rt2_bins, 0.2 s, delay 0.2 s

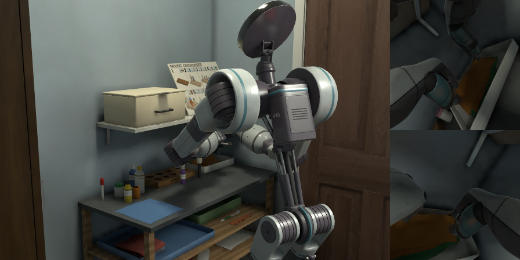R 950 -301 89, 29 11 -95, 95 -11 28, 22, tips 21 37 153, 30 79 154, 6 79 154. L 897 -165 77, 41 17 -90, -90 23 -37, 22, tips 21 -37 153, 30 -79 154, 6 -79 154. Base. Camera -1296 1068 718, 86 -47 -19, -48 -88 0

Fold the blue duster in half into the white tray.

0 127 128 129 128 128 128 207 128 128 128 128 128 128 128 128 128 128 128 128 128 128 128 208 128 128 128 128 128 128 128 128 128 128 128 128
